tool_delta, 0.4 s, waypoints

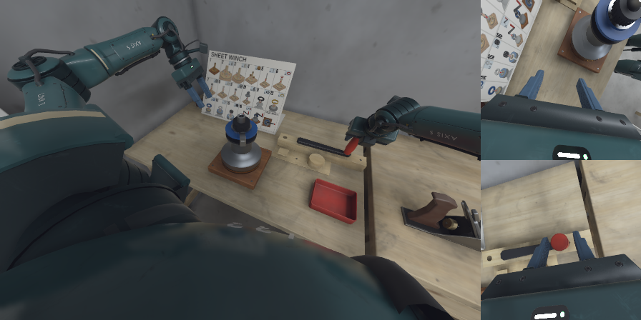R 411 379 429, 25 82 52, 90 0 -44, 46. L -130 293 554, 42 90 -11, -24 0 -97, 65. Base. Head 41 49. Camera 496, 0 75 66, 100 0 0

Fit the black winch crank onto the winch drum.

R486500519500500500500 L500500500 B500500500
